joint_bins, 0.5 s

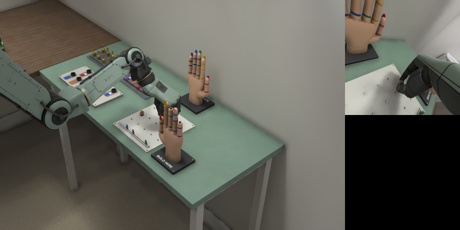R joints -24 26 75 -35 -88 69, 683 151 48, 0 0 -100, 68 -73 0, 1, tips 20 42 149, 21 72 150, 8 53 77, -13 51 68. Torso joints 650. Base. Camera 159 -1067 1066, 32 73 -60, 91 -41 0

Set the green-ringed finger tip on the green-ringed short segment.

149 110 214 149 109 36 0 128 128 128 128 128 128 128 128 128 128 128 128 128 128 128 128
